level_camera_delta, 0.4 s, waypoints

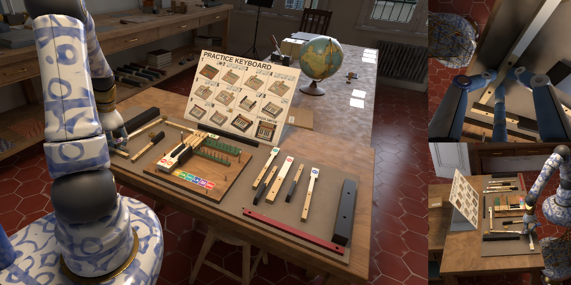R -316 555 783, -1 100 0, 47 0 88, 19, tips 0 -14 147, 17 10 147, -17 10 147. Base. Camera 585, 3 55 84, 100 -5 0

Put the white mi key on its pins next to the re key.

R500471500500500500485t500514493i496490497m504490497 B500500500
